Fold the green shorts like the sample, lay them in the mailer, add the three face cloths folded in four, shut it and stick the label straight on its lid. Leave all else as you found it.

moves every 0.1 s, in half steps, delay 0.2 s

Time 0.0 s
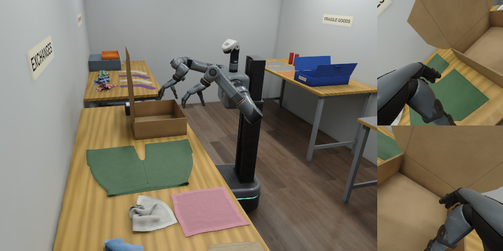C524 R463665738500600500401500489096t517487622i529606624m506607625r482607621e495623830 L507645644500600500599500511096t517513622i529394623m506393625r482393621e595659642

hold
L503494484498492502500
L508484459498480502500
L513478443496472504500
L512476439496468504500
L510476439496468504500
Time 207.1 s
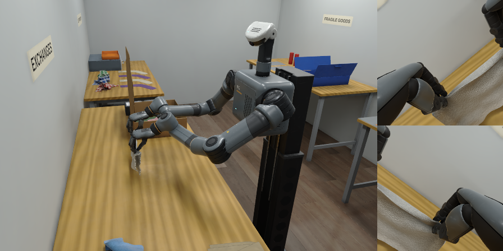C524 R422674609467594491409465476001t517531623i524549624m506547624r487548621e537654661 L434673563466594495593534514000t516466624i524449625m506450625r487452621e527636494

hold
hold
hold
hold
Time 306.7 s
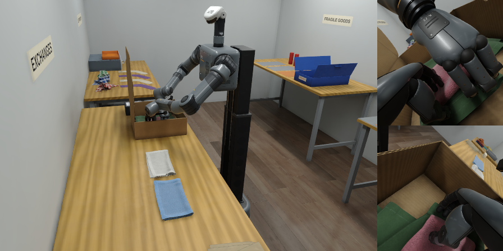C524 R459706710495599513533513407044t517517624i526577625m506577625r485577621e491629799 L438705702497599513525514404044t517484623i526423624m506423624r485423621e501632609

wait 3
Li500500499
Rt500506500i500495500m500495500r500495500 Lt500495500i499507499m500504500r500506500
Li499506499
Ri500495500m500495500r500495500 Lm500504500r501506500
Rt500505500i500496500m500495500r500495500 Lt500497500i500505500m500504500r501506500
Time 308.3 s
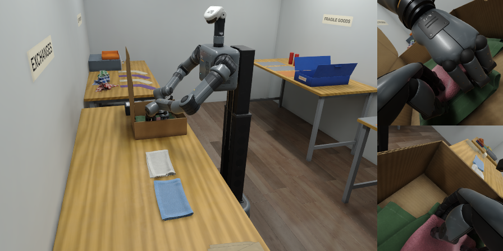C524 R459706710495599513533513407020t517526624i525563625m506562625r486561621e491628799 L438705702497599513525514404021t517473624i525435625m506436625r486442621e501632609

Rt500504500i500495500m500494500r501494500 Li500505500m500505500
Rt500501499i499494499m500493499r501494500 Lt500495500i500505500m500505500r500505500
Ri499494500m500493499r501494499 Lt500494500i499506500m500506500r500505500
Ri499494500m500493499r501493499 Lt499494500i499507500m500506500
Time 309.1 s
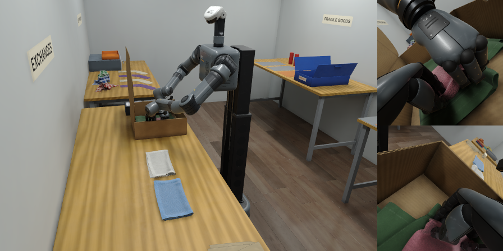C524 R459706710495599512534513407011t516524624i524553625m506551626r487550622e491629799 L438705702497599513525514404005t517466625i524442626m506447625r487452621e501632609

Rt504537486i499482491m500490493 Lt502481494i499514496m500505497
Rt505539484i498480490m500488493 Lt503468487i498521492m500509495
Lt505461481i498526488m500512493
Rt505537484i498480490m500487493
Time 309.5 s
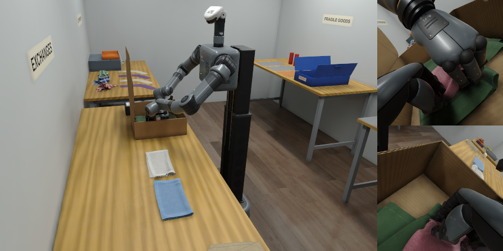C524 R459706710495599512534513407007t516528624i524551624m506551625r487550622e491629799 L438705702497599513525514404002t516465624i524444626m506448625r487452621e501632609

Rt505538484i498479490 Lm500512494
Rm500486493
Ri498478490
Rt505538484m500485493
Ri498478489
Rt505540483i498479489m500485492
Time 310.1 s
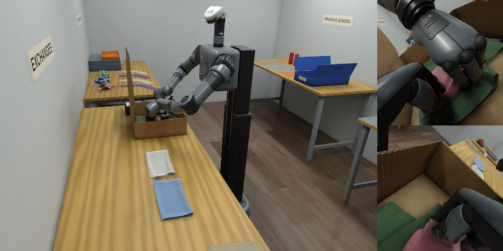C524 R459706710495599512534513407005t516529624i524550625m506552626r487550622e491629799 L438705702497599513525514404001t516464624i524445626m506448625r487452621e501632609

hold
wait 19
R500492502 L498490500
R500482502500502500500 L498480502
R500476502 L498476502
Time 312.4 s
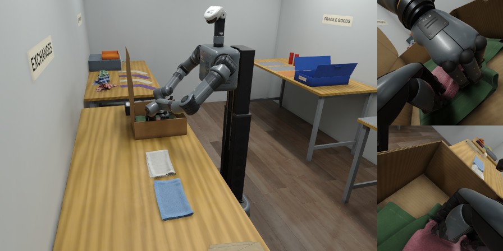C524 R459706710495599512534513407005t516529624i524549625m506552627r487550622e491628799 L438705702497599513525514404001t516464624i524444626m506448625r487452621e501632609

R500474502500502500500 L498474500
R500474500 L500474500
R500478500500502500500 L500478500
R502486500 L498486500
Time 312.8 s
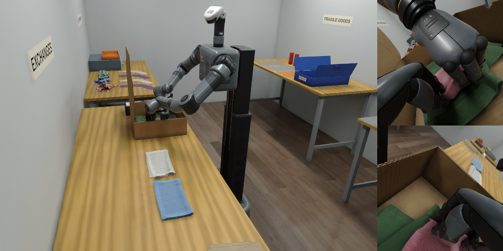C524 R459700710495599513533513406005t516529624i524549625m506552627r487550622e491626801 L438700702497599513525514404001t516464624i524445626m506448625r487452621e501631607

hold
hold
L500500500
R500498502 L500496500
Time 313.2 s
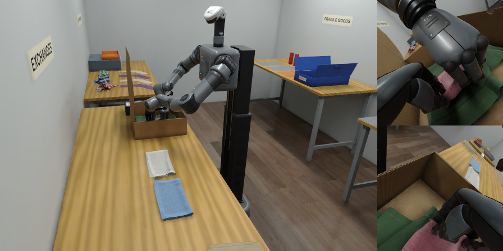C524 R459698710495599512532513406005t516529624i524549625m506552627r487550622e491625801 L438697702497599513525514404001t516464624i524445626m506448625r487452621e500630607

R497482506500502500500 L496482504
R495466511 L493466511
R495460513500502500500 L491460513
R495460514 L491460513
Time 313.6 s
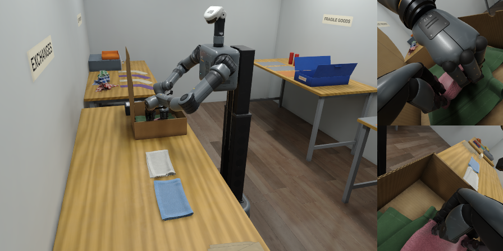C524 R459694711495599512531513406005t516529624i524549625m506552627r487550622e491623803 L437694704497599513525514404001t516464624i524445626m506448625r487452621e499629607

R495460514500504500500 L491458513
R493460513 L493458513
R495460513502502500500 L491458513
R493460515502502500500 L489458515500500502500
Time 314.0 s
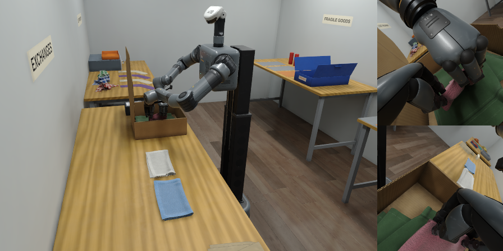C524 R457685714495599512530513405005t516529624i524549625m506552627r487550622e491617806 L436685706497599513525514404001t516464624i524445626m506448625r487452621e497626607

R486468521504504502500 L482466522504500502500
R479474530506504501500 L475474528508500503500
R473478535508502501500 L471476531508500503500
R471478535510502503500 L469478533508500503500
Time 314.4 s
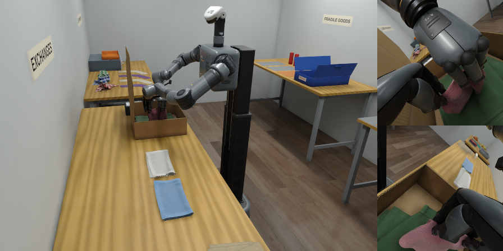C524 R454678719495599515528516405005t516529624i524549624m506552627r487550622e490610809 L433677711496599516525517405001t516463624i524444626m506448625r487452621e494624610

R473478535510502503500 L469478533510500503500
R475478534510502503500 L469476531510500503500
R473478535510502503500 L471476531508500503500
R473480535510502501500 L469478533508500503500e481488530
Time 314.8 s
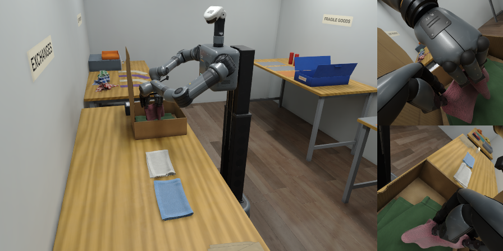C524 R448673726493597522526523406005t516529624i524549624m506552627r487550622e490604810 L426672719494597523525524406001t516463624i524444626m506448625r487452621e491624616

R473480535508504501500 L467478533508500503500
R475480532508504503500 L471478531508500503500
R486488521r501493497 L482484518
hold
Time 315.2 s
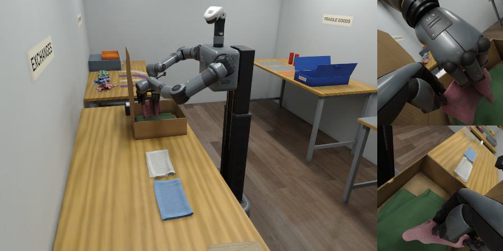C524 R442668734492596528524529407005t516529624i524548624m506552627r487550622e490600811 L420668727493596529524530408001t516463624i524444626m506448625r487452621e487621623

R500498502502500500500
R502500498
hold
R500502502
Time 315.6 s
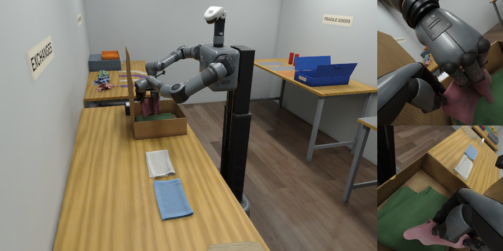C524 R441667734492595529524530408005t516528624i524548624m506551626r487549621e489599811 L420667727493595529524530408001t516463624i524444626m506448625r487452621e487621624

hold
R502500502
hold
hold
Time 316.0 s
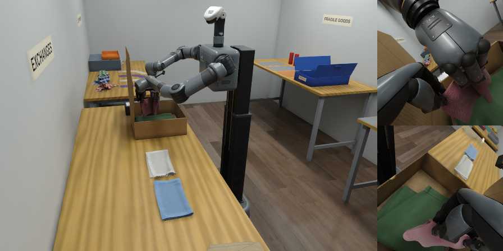C524 R441667735492595529524530408005t516528624i524548624m506551626r487548621e489599811 L420667727493595529524530408001t516463624i524444626m506448625r487452621e487621624

hold
hold
hold
hold
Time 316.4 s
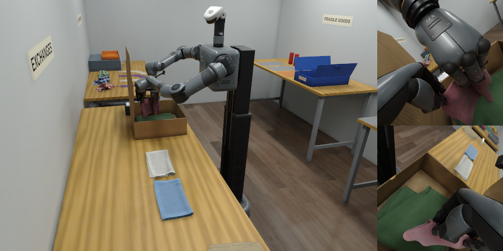C524 R441667735492595529524530408005t516528624i524548624m506551626r487548621e489599811 L420667727493595529524530408001t516463624i524444626m506448625r487452621e487621624

hold
hold
hold
hold
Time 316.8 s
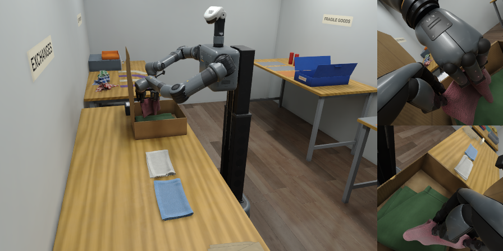C524 R441667735492595529524530408005t516528624i524548624m506551626r487548621e489599811 L420667727493595529524530408001t516463624i524444626m506448625r487452621e487621624

hold
hold
hold
R506498483492500499500 L502498480492500499500
